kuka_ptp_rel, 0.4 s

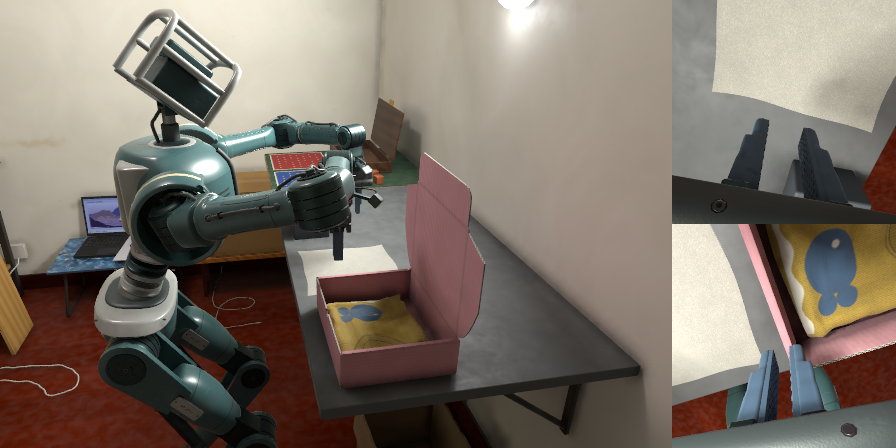R joints 112 39 -103 118 -74 85 -97, 376 -129 139, -1 -3 -100, -12 -99 3, 12. L joints 92 36 -83 98 93 -98 -28, 470 142 132, 0 -1 -100, -100 0 0, 27. Torso joints 311. Base. Camera 160 -1149 666, 19 90 -40, 98 -20 0

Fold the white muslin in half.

R: PTP_REL {A1 -0.13, A2 -6.59, A3 -0.96, A4 -5.93, A5 0.07, A6 0.88, A7 12.12}
R: GRIP(19.7)
L: PTP_REL {A1 -1.31, A2 -2.50, A3 -0.69, A4 -6.84, A5 -1.99, A6 1.21, A7 -4.55}
